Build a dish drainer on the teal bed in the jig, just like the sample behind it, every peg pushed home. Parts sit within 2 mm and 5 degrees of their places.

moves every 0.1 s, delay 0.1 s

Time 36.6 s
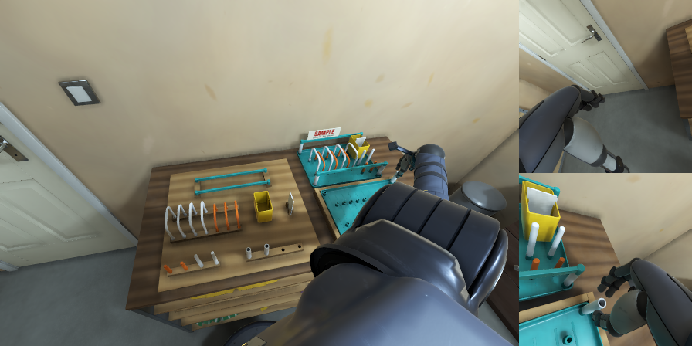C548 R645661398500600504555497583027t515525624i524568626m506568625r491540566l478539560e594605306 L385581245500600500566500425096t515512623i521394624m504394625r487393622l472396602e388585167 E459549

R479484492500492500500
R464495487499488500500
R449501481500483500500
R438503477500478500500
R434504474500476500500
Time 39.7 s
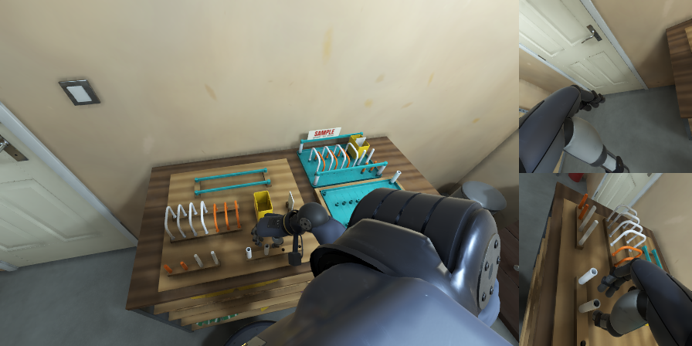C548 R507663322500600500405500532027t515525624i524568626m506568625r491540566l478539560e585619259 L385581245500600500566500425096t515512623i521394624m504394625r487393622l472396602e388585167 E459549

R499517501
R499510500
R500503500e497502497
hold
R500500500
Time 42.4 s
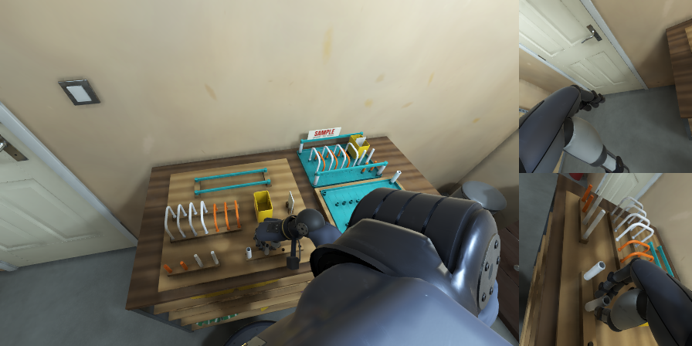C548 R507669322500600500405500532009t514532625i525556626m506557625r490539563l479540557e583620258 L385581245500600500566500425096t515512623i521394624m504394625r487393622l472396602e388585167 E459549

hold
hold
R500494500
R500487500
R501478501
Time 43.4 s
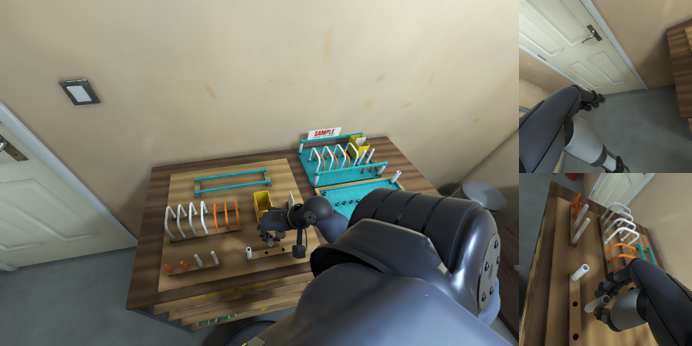C548 R513658328500600500406500535009t514533624i525557626m506557625r490538563l479540557e588618263 L385581245500600500566500425096t515512623i521394624m504394625r487393622l472396602e388585167 E459549

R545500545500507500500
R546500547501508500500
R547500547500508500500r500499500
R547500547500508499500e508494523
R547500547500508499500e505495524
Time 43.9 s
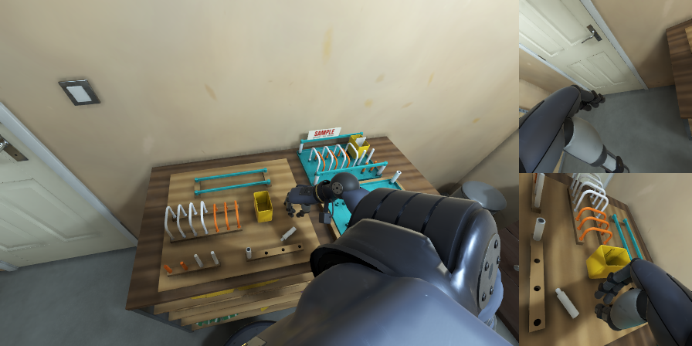C548 R535658349499600500411500546005t515536624i525555626m506556625r490537563l479540557e594614271 L385581245500600500566500425096t515512623i521394624m504394625r487393622l472396602e388585167 E459549

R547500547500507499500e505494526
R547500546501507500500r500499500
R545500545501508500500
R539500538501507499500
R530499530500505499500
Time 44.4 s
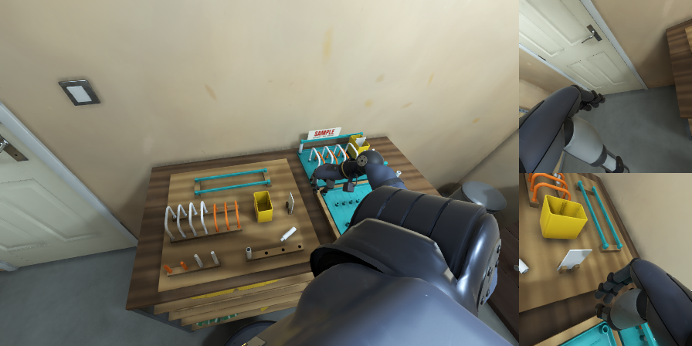C548 R562658376499600500419500559005t515536624i525555626m506556625r490536564l479540557e597610288 L385581245500600500566500425096t515512623i521394624m504394625r487393622l472396602e388585167 E459549

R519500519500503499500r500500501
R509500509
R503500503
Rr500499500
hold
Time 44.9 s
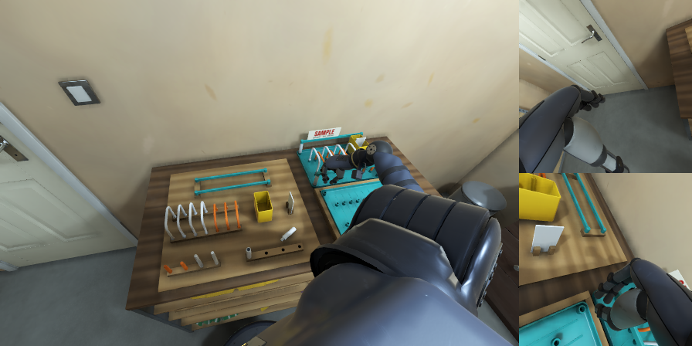C548 R569658384500600500422500562005t515536624i525555626m506556625r490536564l479540557e597609293 L385581245500600500566500425096t515512623i521394624m504394625r487393622l472396602e388585167 E459549

hold
Rt500499501i500502501
Rt499489503i500515503m499494494
Rt499472503i498531502m499485475r500502501
Rt500463501i492543498m500486459r500504501l500499501
Rt501465497i492534495m501495459r500505501l500499502
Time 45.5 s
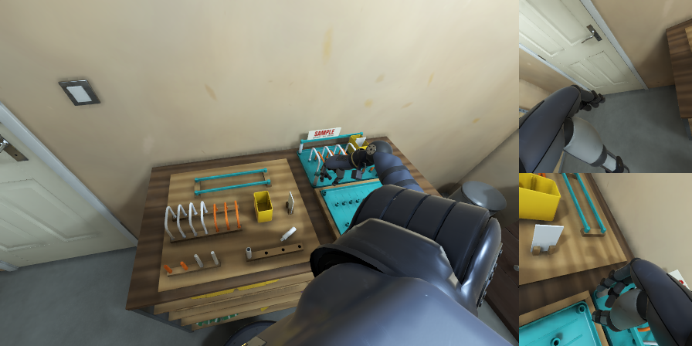C548 R569658384500600500422500562026t514519627i524577629m505544609r490536565l479540557e597609293 L385581245500600500566500425096t515512623i521394624m504394625r487393622l472396602e388585167 E459549

Rt501477496i494521495m501501476r500502501l500500502
Rt500488497i496508497r500502500l500500502
Rm500501496r500501501
Rt500497499i499501500
Rm500501498
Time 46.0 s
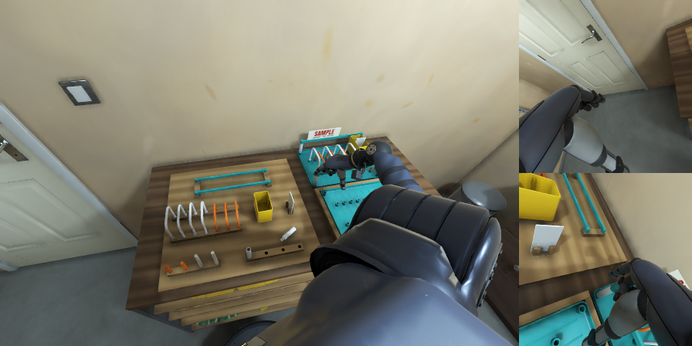C548 R569658384500600500422500562070t515489623i515605624m506543575r490540566l479539560e597609293 L385581245500600500566500425096t515512623i521394624m504394625r487393622l472396602e388585167 E459549

hold
R499499500t500509502i500490502
R497495499500501501500t500516501i499489502
R491489496499501502500t500516499i500488501
R479482491497502504500t500511495i500489493
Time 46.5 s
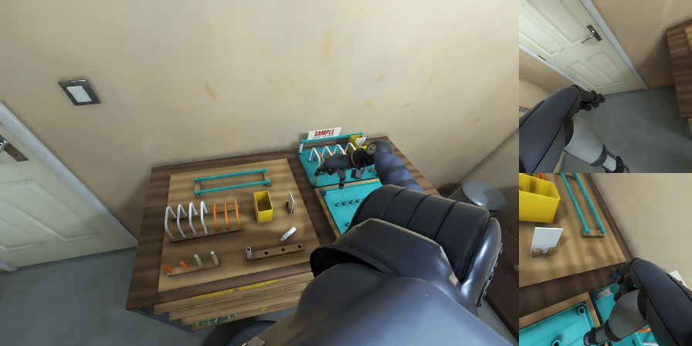C548 R568657383499600500422500563055t515499625i515596626m506543574r490540566l479539560e597609292 L385581245500600500566500425096t515512623i521394624m504394625r487393622l472396602e388585167 E459549

R466479484494504507500t500509489i500490490
R457488475492505509500t501511485i501488483
R453501468490506510500t501510487i501489488
R454512461489506511500t501512492i501489492
R459520455489506511500t500506497i500498497
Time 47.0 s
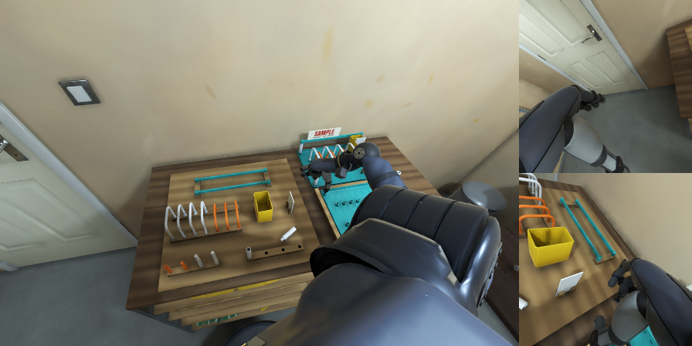C548 R547652371485598487428498569028t516516608i516576609m506543574r490540566l479539560e595612287 L385581245500600500566500425096t515512623i521394624m504394625r487393622l472396602e388585167 E459549

R467533450489506511500t500508498i501493498m500500499r500500498l500500499
R474543450489505510500t500501499i500496500m500500501r499500500l501500500
R482547458491504508500t501501500
R488544469494503505500i500499501m500500501r500500501
R494531483497502503500i500499500
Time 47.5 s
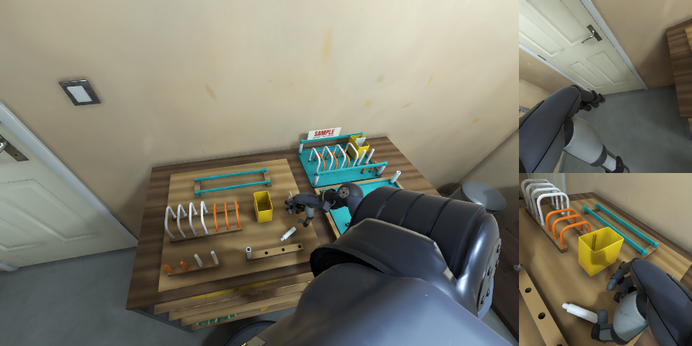C548 R532672346467590472435499576018t517523606i517570607m506543575r490540566l479539560e586620268 L385581245500600500566500425096t515512623i521394624m504394625r487393622l472396602e388585167 E459549

R498517494t500508498i501491497m500500497r500501498l500500498
R500507499t500501500i500499500m500500499r500501500l499500500e495503499
Rt500501500l500499500
Ri499505502m500500502r500500501l500500501
Rm500500501
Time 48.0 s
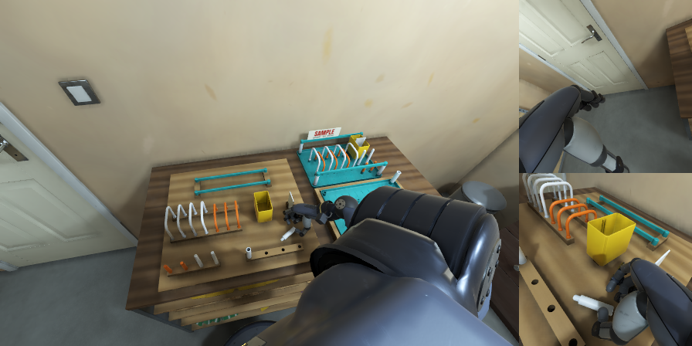C548 R531679343465589471436500577015t517525606i517568608m506543574r490541566l479539560e582622264 L385581245500600500566500425096t515512623i521394624m504394625r487393622l472396602e388585167 E459549

Rt500499500i500501500
hold
R501500500
R501500501
R501501501
R501503501500499500500
R502509500
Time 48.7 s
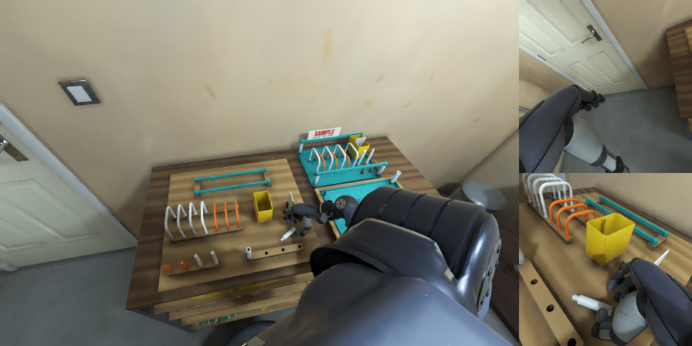C548 R531679343465589471436500577016t517525606i517569608m506543574r490541566l478539560e582622265 L385581245500600500566500425096t515512623i521394624m504394625r487393622l472396602e388585167 E459549

R501517500
R500519500
R500516500
R500510500
hold
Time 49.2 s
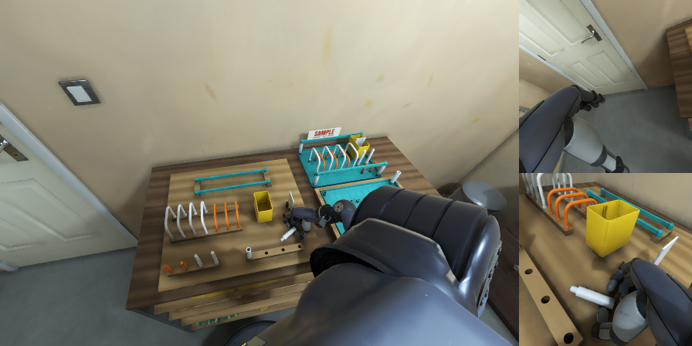C548 R531686343465589471435500576016t517525606i517569608m506543574r490541566l478539560e580623266 L385581245500600500566500425096t515512623i521394624m504394625r487393622l472396602e388585167 E459549

hold
Rt500501500i500499500
Rt500505500i500495500
hold
Ri501495500
Ri501495500
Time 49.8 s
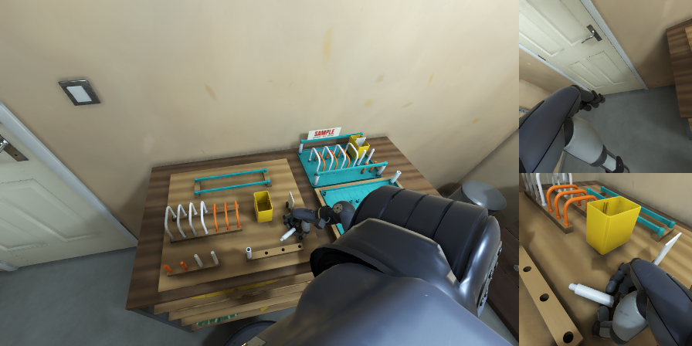C548 R531687343465589471435500576011t517528606i517566608m506543574r490541566l478539560e580623266 L385581245500600500566500425096t515512623i521394624m504394625r487393622l472396602e388585167 E459549

Rt501501500i501495500
Rt500502500i500495500
Rt500503500i500495500
Rt500504500i500495500
Rt500500499i500498499
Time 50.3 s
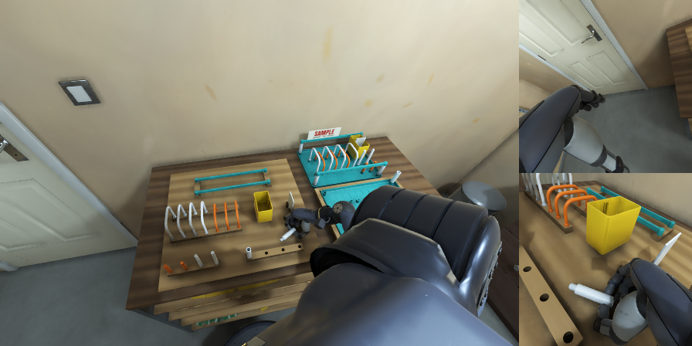C548 R531687343465589471435500576005t517531607i518559608m506543574r490541566l478539560e580623266 L385581245500600500566500425096t515512623i521394624m504394625r487393622l472396602e388585167 E459549

Rt501502498i501497497m500500497r500500497l501500498
hold
Rt501504499i501496498m500500497r500500497l501500497
Rt500503499m500500497r500500497l501500497
Rm500500497r500500497
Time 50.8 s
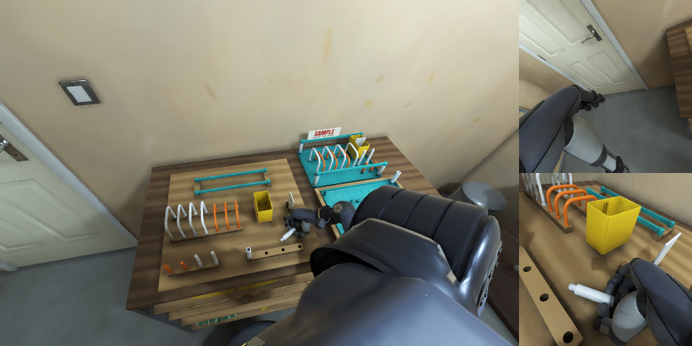C548 R531687343465589471435500576004t518532606i519559607m506543571r490541563l479539558e580623266 L385581245500600500566500425096t515512623i521394624m504394625r487393622l472396602e388585167 E459549

Rm500500497r500500497l500500498
R500499500m500500497r500500497l500500498
R500498500
R500495500m500500497r500501498l500501498
R500492500
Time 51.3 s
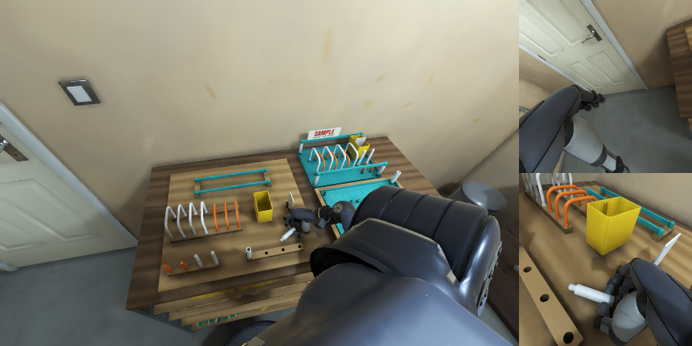C548 R531687343465589471435500576003t518533606i519559608m506543567r490540559l479539554e580623266 L385581245500600500566500425096t515512623i521394624m504394625r487393622l472396602e388585167 E459549

R500490500
R500490500m500501499r499501499l500501499
R500490500
R500490500
R500492500
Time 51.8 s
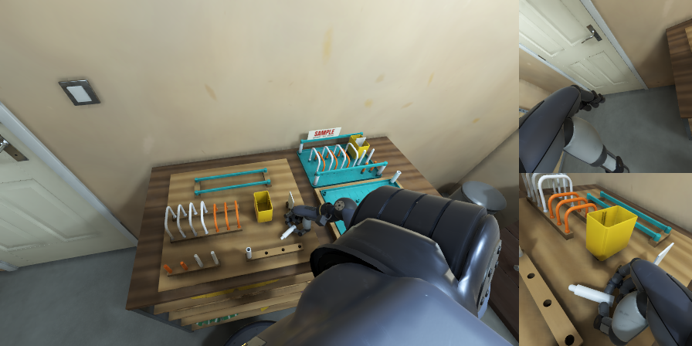C548 R531681343465589471435500576004t518533606i518559608m506544564r490542558l478541552e582622265 L385581245500600500566500425096t515512623i521394624m504394625r487393622l472396602e388585167 E459549

R500495500
R500497500
hold
hold
hold
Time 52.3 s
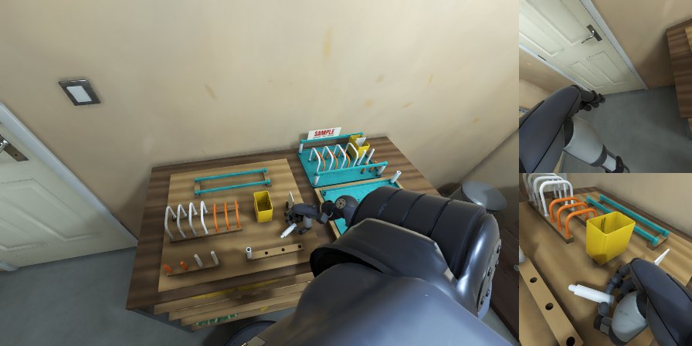C548 R531679343465589471435500576004t518533606i518559608m506544564r490542557l478541552e583622265 L385581245500600500566500425096t515512623i521394624m504394625r487393622l472396602e388585167 E459549

Re509495504
Re525485510
Re535476517
Re536472521
Re533471524
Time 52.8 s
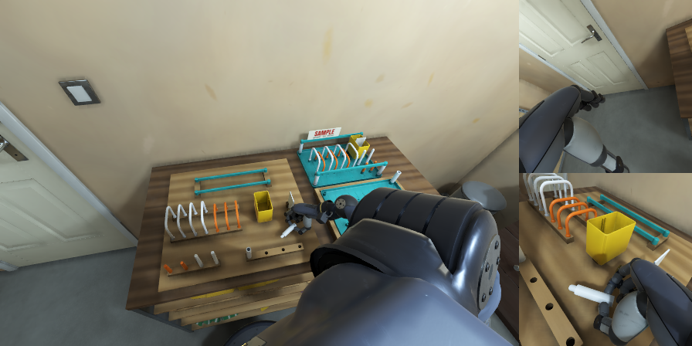C548 R531679343466589471435500576004t518533606i518559608m506544564r490542557l478541552e595613272 L385581245500600500566500425096t515512623i521394624m504394625r487393622l472396602e388585167 E459549

Re529470526
R500499500e525470529
Re521470531
R500500500500500501500e516471532
Re512472532
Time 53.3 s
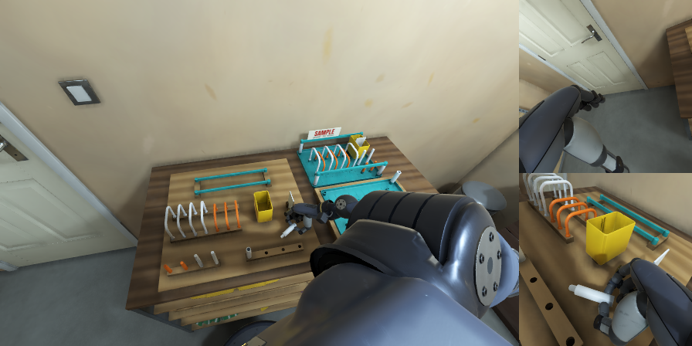C548 R531679343465589471435500576004t518533606i518559608m506544564r490542557l478541552e608597287 L385581245500600500566500425096t515512623i521394624m504394625r487393622l472396602e388585167 E459549

R500500500e508474530
Re505477528
Re502480525
R500499499501500499500e501484519
R499496498504498498500e502486512
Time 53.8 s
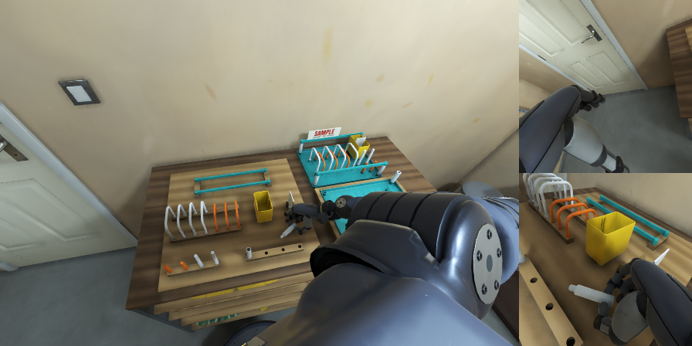C548 R531679343465589471435499576004t518533606i518559608m506544564r490542557l478541552e611587300 L385581245500600500566500425096t515512623i521394624m504394625r487393622l472396602e388585167 E459549

R497493494510496496500e503479516
R493488489519493493500e497460539
R490483486526490490500e486453555
R491482485529489488500
R493484486529491485500
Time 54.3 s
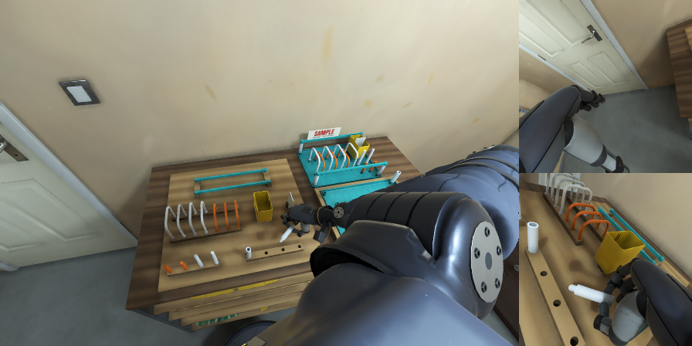C548 R529673339479598497426486565004t518533606i518559608m506544564r490542557l478541552e608570316 L385581245500600500566500425096t515512623i521394624m504394625r487393622l472396602e388585167 E459549

R494485485528491484500
R494485484528491483500t499501499i501494497r500501500
R493486484529492482500
R492490485528493481500
R491495486528494480500
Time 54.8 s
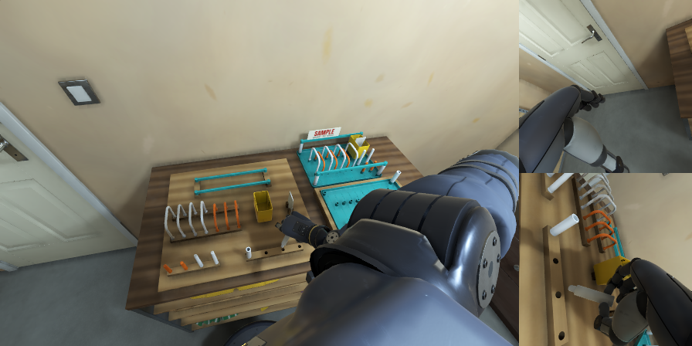C548 R526665332508586550411484542004t518533606i519559608m506544564r490543557l478541552e607578314 L385581245500600500566500425096t515512623i521394624m504394625r487393622l472396602e388585167 E459549

R491498486527495480500
R492500486526496480500
R494501489522497483500
R496501493515499488500
R498501497508500493500
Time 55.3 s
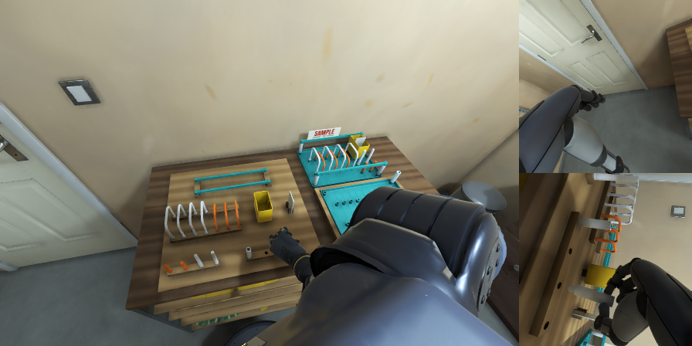C548 R523663328526555579406497533004t518533606i519559608m506544564r490543558l478541552e604598299 L385581245500600500566500425096t515512623i521394624m504394625r487393622l472396602e388585167 E459549

hold
hold
hold
R500500499
R500501499501500500500
R500505499504500501500
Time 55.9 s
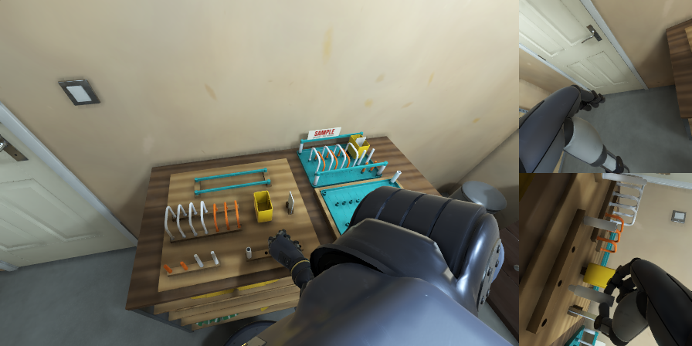C548 R523663327528550582406500533004t518533606i519559608m506544564r490543558l478541552e602601296 L385581245500600500566500425096t515512623i521394624m504394625r487393622l472396602e388585167 E459549

R500507499506500501500
R500505499505500501500
R500504499
R500505500501500500500
R500507500
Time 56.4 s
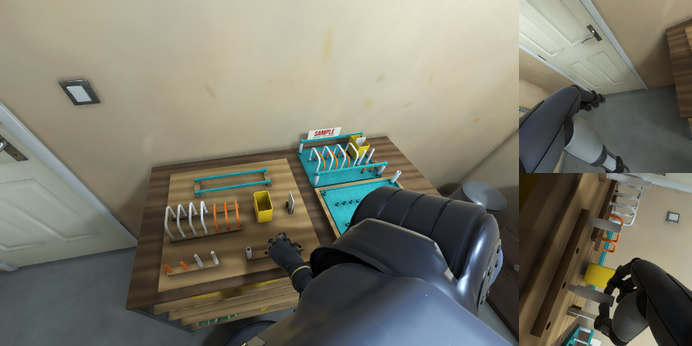C548 R523666327528545585406496533004t518533606i519559608m506544564r490543558l478541552e601604293 L385581245500600500566500425096t515512623i521394624m504394625r487393622l472396602e388585167 E459549

R500507500
R500507500
R500507500
R500506500
R500505500
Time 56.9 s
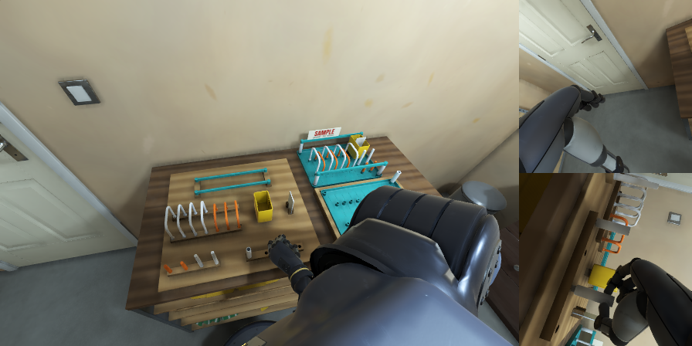C548 R523669327528545585406496533004t518533606i519559608m506544564r490543558l478541552e600606292 L385581245500600500566500425096t515512623i521394624m504394625r487393622l472396602e388585167 E459549

R500503500
hold
hold
R500501500t500501500i500497499
Rt500501500i500499500
